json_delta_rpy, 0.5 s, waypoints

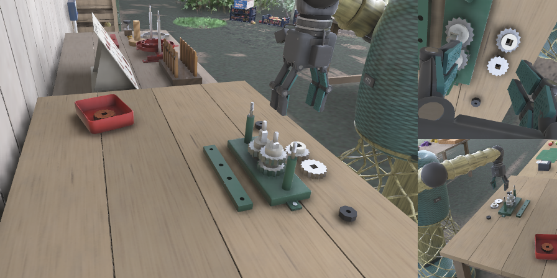R 518 299 152, 1 1 -100, -96 -28 -1, 76. Base. Camera 742 909 418, -6 -86 -50, -100 4 4

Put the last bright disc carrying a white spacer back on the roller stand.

{"arm": {"position": {"x": -35.0, "y": -34.5, "z": -82.2}, "rotation": {"roll": -0.3, "pitch": 0.5, "yaw": 0.0}}, "base": {"forward": 0.2, "left": 0.0, "turn_left": 0.0}}
